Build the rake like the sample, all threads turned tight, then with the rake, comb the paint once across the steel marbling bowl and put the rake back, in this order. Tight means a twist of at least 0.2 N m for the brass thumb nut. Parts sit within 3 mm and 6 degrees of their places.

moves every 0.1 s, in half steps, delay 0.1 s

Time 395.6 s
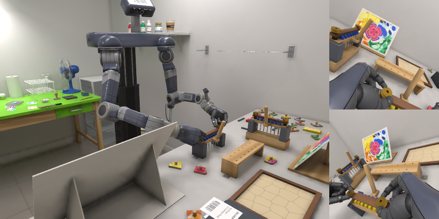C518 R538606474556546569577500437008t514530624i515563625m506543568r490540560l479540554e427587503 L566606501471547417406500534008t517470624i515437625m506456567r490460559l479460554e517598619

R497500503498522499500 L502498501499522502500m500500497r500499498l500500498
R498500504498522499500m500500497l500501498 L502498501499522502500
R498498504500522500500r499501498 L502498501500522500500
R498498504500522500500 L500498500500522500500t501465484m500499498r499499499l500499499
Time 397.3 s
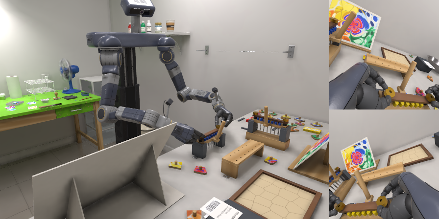C518 R537606474574546549556501417008t513532623i517565626m506545563r490543556l478541551e422594516 L567606502447547429420500560006t514468624i517439624m506455562r490457556l478458551e533592621

Lt501496499i501503499
Rt510531487i505466484 Lt500501500i500499500
Lt500502500i500498500
Lt500503500i500497500
L496500498t500508500i500494500m500500502r500501501l500501501
Rt510532486i507466483 Lt501510500i499490500m500501506r500500503
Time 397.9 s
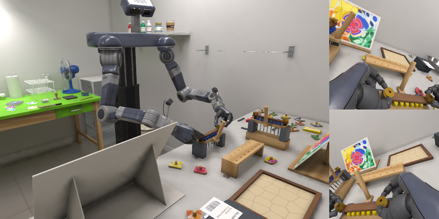C518 R537606474574546549555500417009t515532623i516565625m506545563r490543556l478541551e422594516 L567606502447547429420500560013t513472624i516434624m506455563r490457556l478458551e533592621

Lt501507501i499489501m500502507r500501504l501502505
Rt505531486i507469485 Li499494501m500501507r500501503l501501503
Lt501500500i500500501m500500506r500503504l501501506
Lt501499500i500503500r500502504
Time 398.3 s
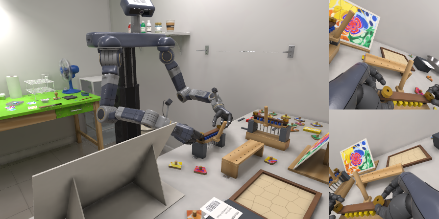C518 R536606473575546548554500416006t519532624i515562624m507545563r490543556l478541551e422594517 L567606501447547429420500560024t514480625i515425625m506457570r490458560l479460555e533593621

Ll500501504
Lm500500501r500500502l500500502
Rt503531486 Lr500500502l500500501
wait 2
R501498503500500500500
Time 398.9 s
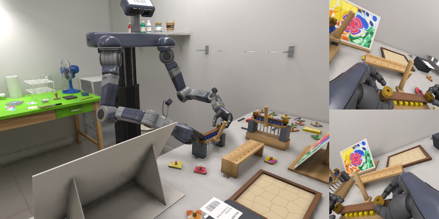C518 R536605473575546548554500416006t519532624i515562624m507545563r490543556l478541551e422594517 L567606502447547429420500560022t515479624i515427625m507457574r490460565l479461559e533593621

hold
hold
R503500508t502530486i506471485
Rt501528488i505472487
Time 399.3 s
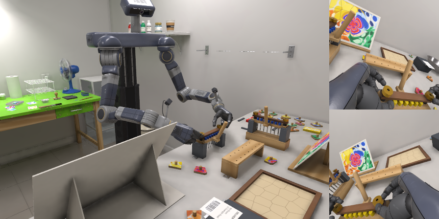C518 R536605472575546548554500416004t519534623i516561624m507545563r490543556l478541551e422595517 L567606502447547429420500560022t515479624i515427625m507457574r490460565l479461559e533593621

Rt500514495i502486495
Rt501500500i499500500
Rt501498500i500501500
Rt501498500i500502500
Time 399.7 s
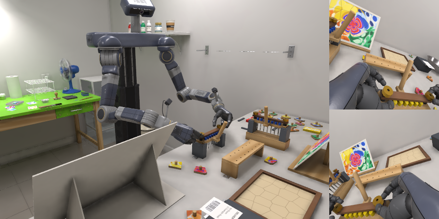C518 R536605472575546548554500416007t518532624i515563624m507545563r490543556l478541551e422595517 L567606502447547429420500560022t515479624i515427625m507457574r490460565l479461559e533593621

Rt501497500i500503500 L499498502
Rt500491500i500508500m500499503r500498502l500499501
Rt498490500i500510500m500499506r500499504l500499503
Rt497491501i500506501r500498507
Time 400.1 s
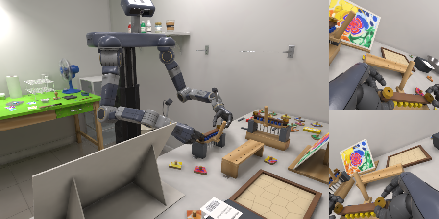C518 R537605473575546548554500416016t518525624i515569625m507544565r490542557l478541552e422595517 L567606502447546429420500560022t515479624i515427625m507457574r490460565l479461559e533593621

Rt498497501i500501501m500500506l501499505
Rt499500500m500500505r500499503
Rt499502500i500499500m500500505r500500502l500500503
Rm500500502r500500502l500500502
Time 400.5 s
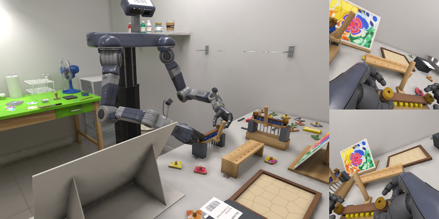C518 R537605473575546548554500416023t516520624i515572626m507544572r490541563l478540557e422595517 L567606502447547429420500560022t515479624i515427625m507457574r490460565l479461559e533593621

Rm500500501r500500502
Rm500500501r500500502
Rt500501500i500499500l501499501 Lt500499500
R504500506500492500500t500504499i500497499 L494498499500492500500t500497500i500503500
R510504511500480500500t500508499i500492499m500500498r500500499l501500499 L487498494500482500500t501492499i501508499m500500499r500499499l500500499
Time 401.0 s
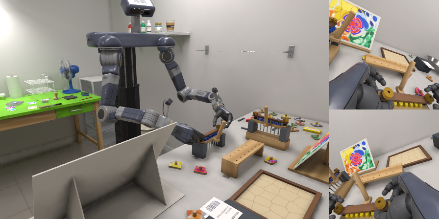C518 R538606474572546551558500419019t515523624i515570625m507544574r490541566l479539559e422594516 L566606501450547427418500557019t515477624i515429625m507457574r490460565l479461559e532593621

R511504509500472500500t500503500i500498500m499500500r500499500l500500501 L485500493498476499500t500497500i500503500m500500501r500499500l501500500
R505500502500472500500t500505499i500495499m500500498r500500499l500500499 L488498497498474499500t500502500i500499500r500500501
R502496501500480500500t500496501i500504501m500500501r500500501l500500501 L493498501500472500500l500500501
R500496500 L494498504500472500500
